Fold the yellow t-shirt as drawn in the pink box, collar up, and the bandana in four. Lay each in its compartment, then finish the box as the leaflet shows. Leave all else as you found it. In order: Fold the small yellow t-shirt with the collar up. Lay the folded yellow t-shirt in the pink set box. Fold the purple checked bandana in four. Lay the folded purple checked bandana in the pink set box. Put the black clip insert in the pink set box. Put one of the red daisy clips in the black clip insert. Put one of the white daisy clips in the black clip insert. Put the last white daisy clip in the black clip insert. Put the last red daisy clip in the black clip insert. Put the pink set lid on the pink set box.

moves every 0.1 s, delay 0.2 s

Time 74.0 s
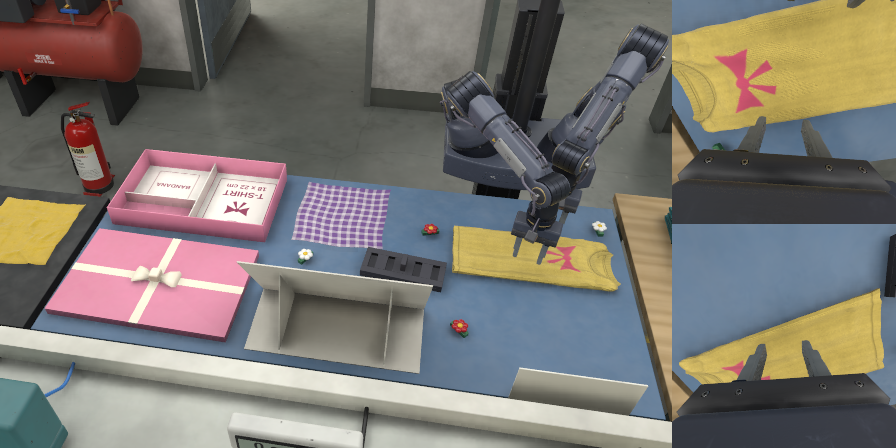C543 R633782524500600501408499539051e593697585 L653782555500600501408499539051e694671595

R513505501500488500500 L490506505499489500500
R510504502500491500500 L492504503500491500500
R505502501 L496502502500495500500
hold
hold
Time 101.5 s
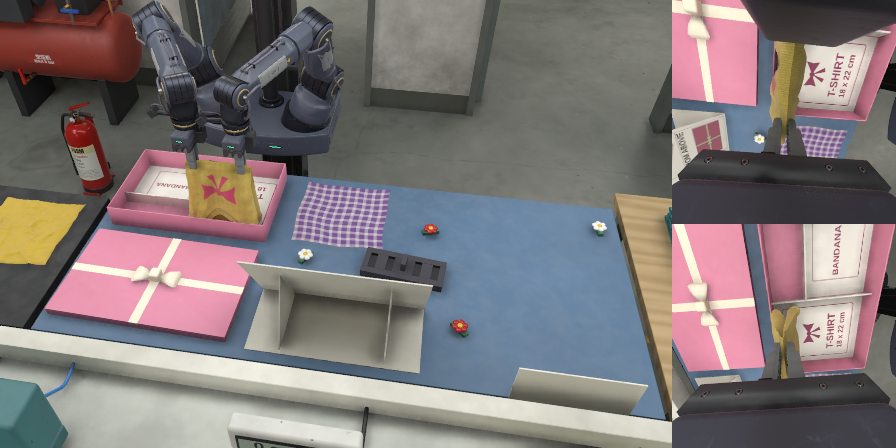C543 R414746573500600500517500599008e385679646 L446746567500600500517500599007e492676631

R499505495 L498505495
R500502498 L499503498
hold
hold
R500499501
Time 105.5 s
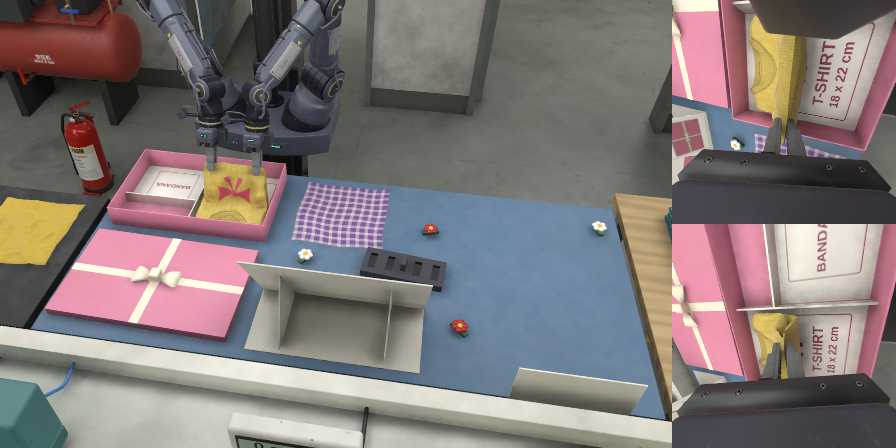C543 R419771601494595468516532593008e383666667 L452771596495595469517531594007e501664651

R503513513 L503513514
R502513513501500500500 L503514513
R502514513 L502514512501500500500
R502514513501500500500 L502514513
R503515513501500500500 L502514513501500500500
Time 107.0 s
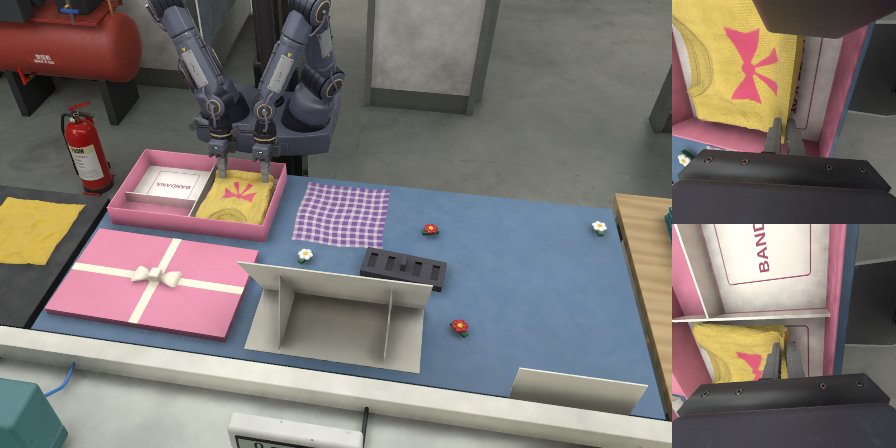C543 R422791620496597478516522596008e392668660 L455791614497598478517522596007e491666648

R502506509507500499500 L501506508507500499500
R502504507505500499500 L501504507506500499500
R501501504503500499500
hold
R500499501
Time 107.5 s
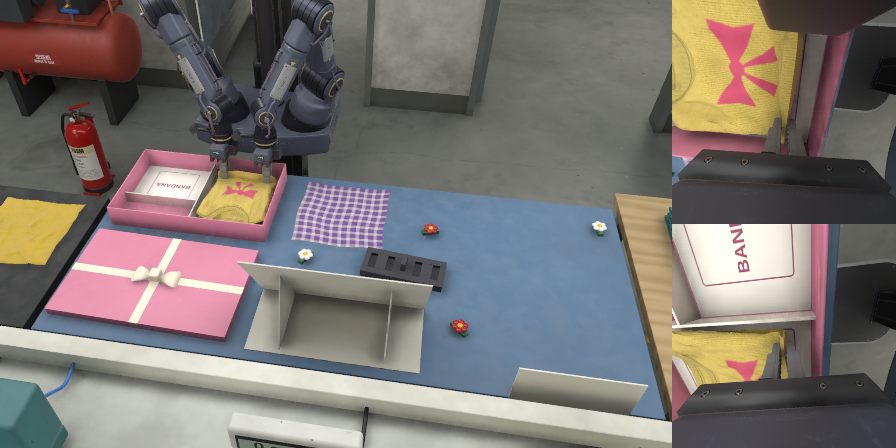C543 R422795623498599489517511598008e389671656 L456795618499600491517510598007e493669641

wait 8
R500500501500500500497 L500500501500500500497
R500500501500500500504 L500500501500500500504
R500500501500501501510 L500500501500500500510
R500500501500501501503
R500499500500500500506 L500499500500500500506
R500499500501500500496 L500499500500500500496
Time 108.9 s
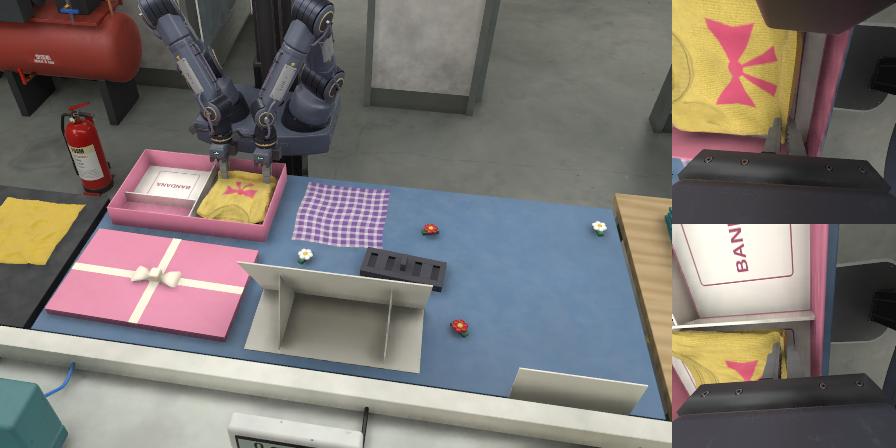C543 R422795624498599490517510598009e388672655 L456795618499600491517509598009e493669641

L500499500
R500500501501500500508
R499499500501500500510 L500499500501500500506
hold
R500498501 L500498501
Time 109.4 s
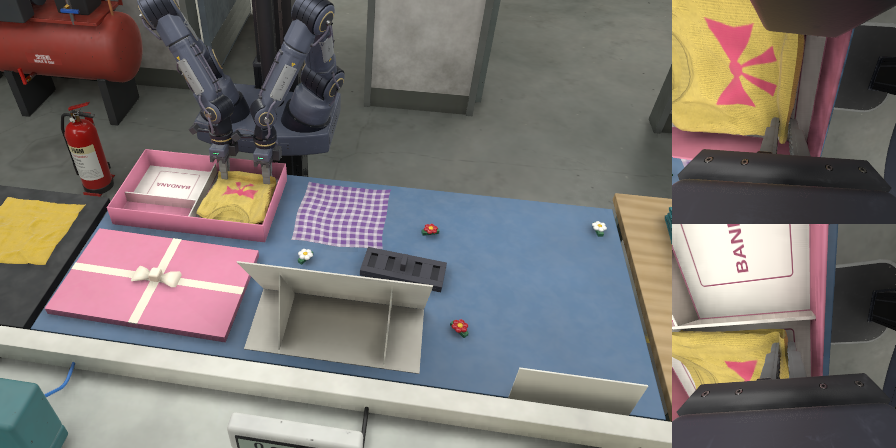C543 R422795623498600491517509598011e388672655 L456795618499600491517509598013e493669641

R501495502501500500500 L500495502
R501490503 L500490503501500500500
R501484503502500499500 L501484504502500500500
R500480504502500499500 L501480503502500500500
R500479502503500499500 L501479502503500499500
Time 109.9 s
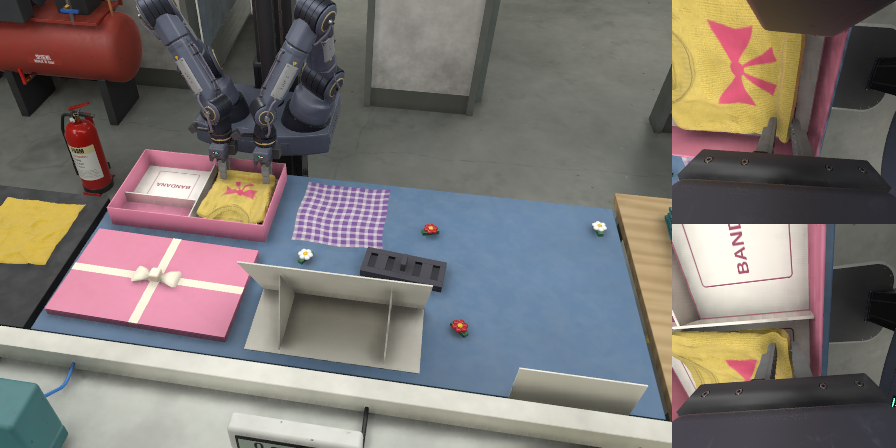C543 R422793624498600493517507598021e386671656 L456793618499600492517508598020e495669642

R500479501504500500500 L500479501504500499500
R499481499504500500500 L500481499504500499500
R499481498503500499503 L501482498504500500503
R498483498 L501482497
R497484497501500500505 L502484496501499500505
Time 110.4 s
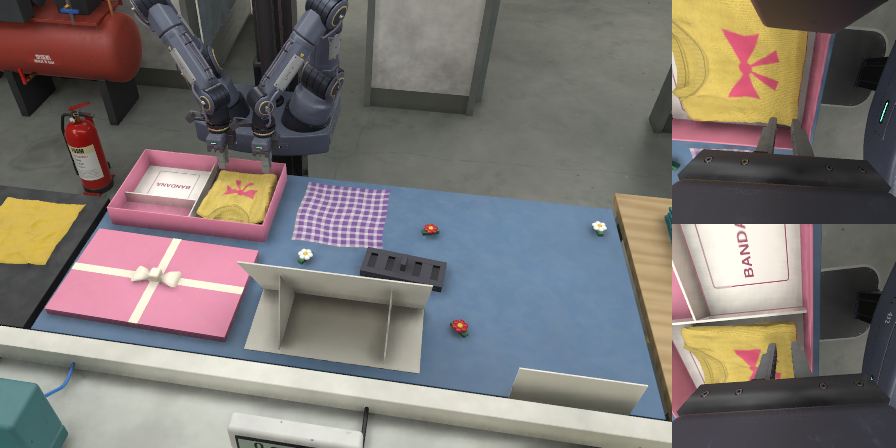C543 R422783624499600498517502598021e381669662 L456783618500600498517502598020e503667646

R496485495 L502485494
R494485492500500500507 L503486491
R492486490 L503486488
R491487489 L504487487500500500504
R491488488 L505488485
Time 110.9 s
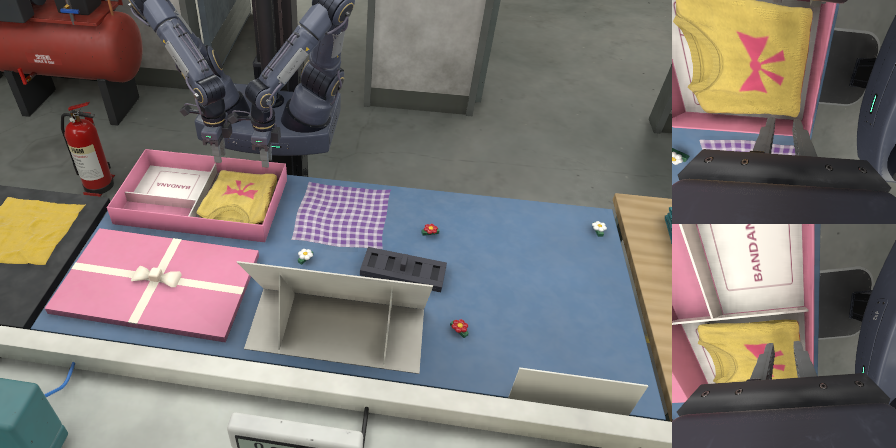C543 R420775621500600500517500598028e378668666 L457775615500600500517500599025e507666649

R491489487500500500503 L505489485
R492492489 L504492487
R494495492 L503495490
R496497496 L502497495
hold
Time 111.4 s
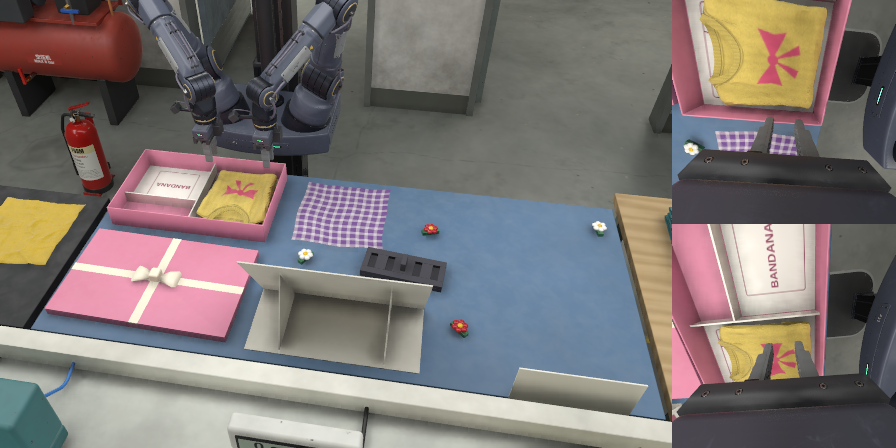C543 R416769615500600500517500599031e375668667 L459769608500600500517500599029e509666649

hold
hold
B500503500
B499510500
B498522499
B496534499
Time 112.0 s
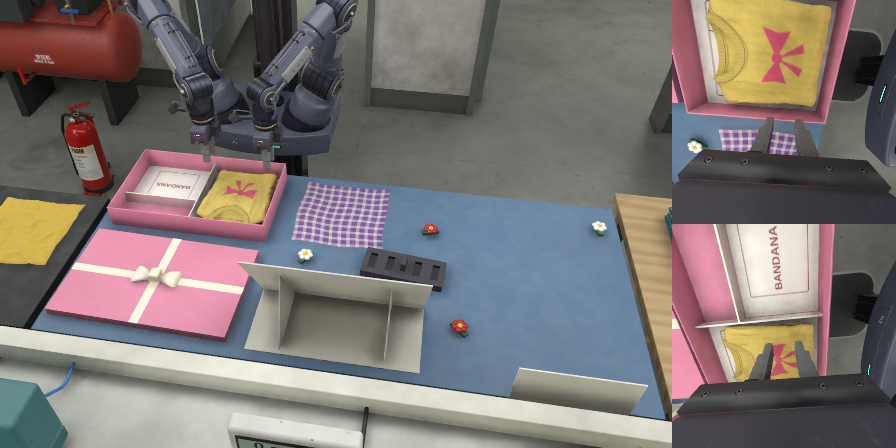C543 R415769614500600500517500599031e375668667 L459769606500600500517500599029e509666648

B495545499
B495553499
B494560499
B493566499
B493568499
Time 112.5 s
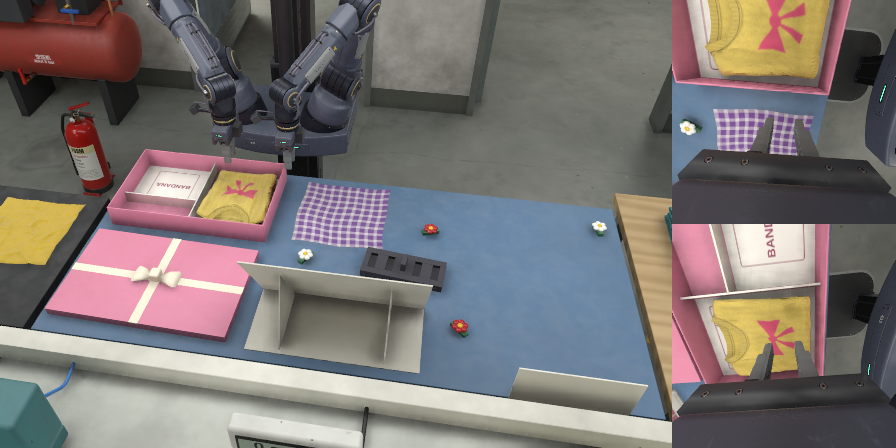C543 R433769613500600500517500598031e394668666 L477769605500600500517500599029e527666647

B493569499
B493569499
B494565499
B494560498
R499500501 B495553499
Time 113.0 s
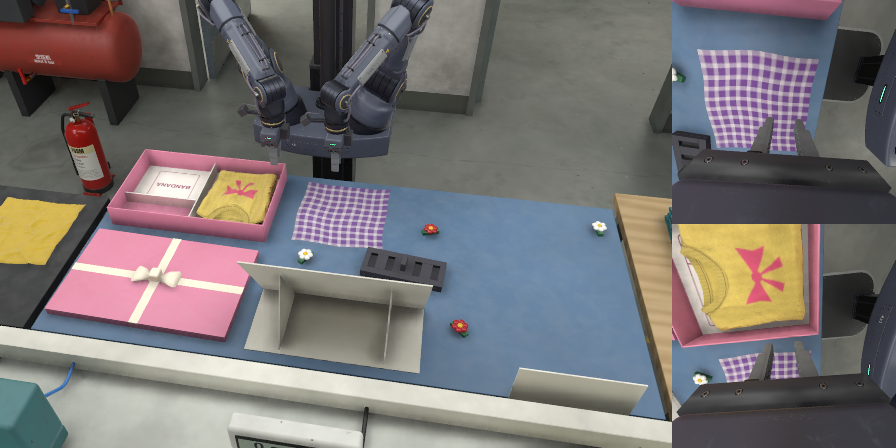C543 R468769610500600500518500598031e428668664 L512769602500600500517500598029e562666644

B496543499
B497534500
B497522499
hold
hold
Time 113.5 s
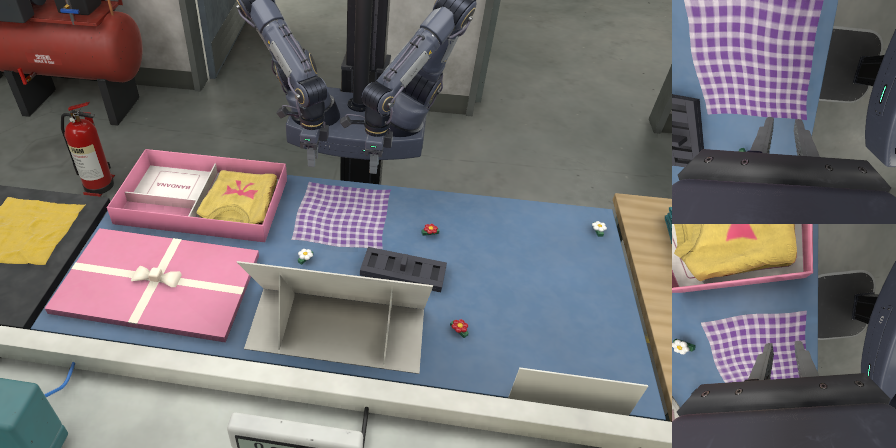C543 R493769608500600500518500598031e453668662 L537769600499600500518500598029e587666642

hold
hold
hold
hold
hold
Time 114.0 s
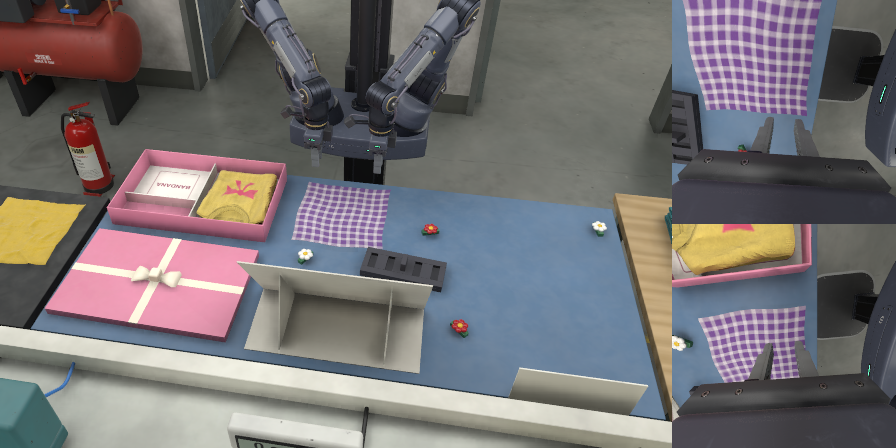C543 R495769609500600500518500598031e456668662 L539769600500600500518500598029e589666642

hold
R498503498 L500503498
R496506494 L500506494500500500503
R492511489 L500511488
R491514487500500500503 L500514485500500500504
R489516485 L499516483
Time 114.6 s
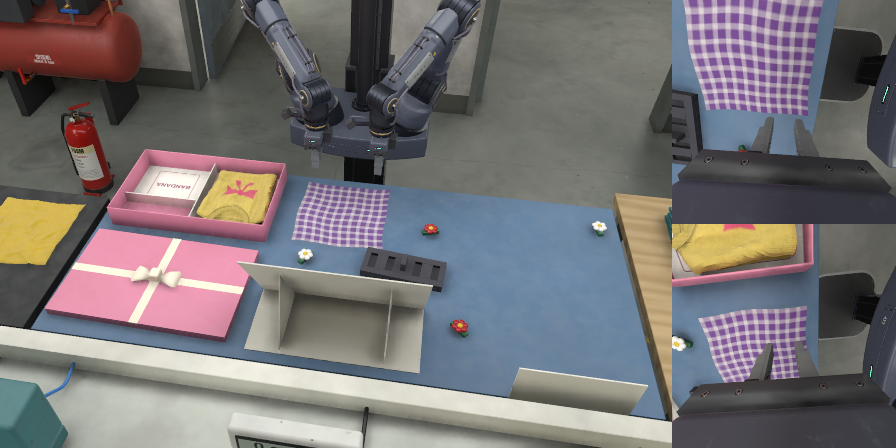C543 R494770607500600500518500598031e456669661 L539770599500600500518500598029e589667641

R489517484499499500504 L499517483499500500504
R488517484 L500517482
R489517484 L500517482
R489517484 L500517482500499500500
R490515485 L499516484
